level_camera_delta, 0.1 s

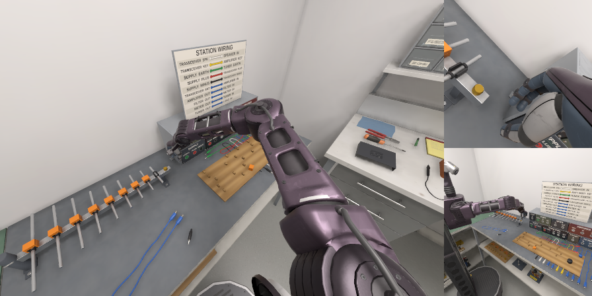R -202 470 461, 0 100 0, -77 0 64, 26, tips 13 20 105, 20 58 106, 6 59 105, -8 34 52, -18 33 47. Base. Head -28 42. Camera 1455, 0 67 74, 100 0 0

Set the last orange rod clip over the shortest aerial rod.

R558500523500494500505t500498500i500503500m500501500r500500501l501500500 B500500500 E501500
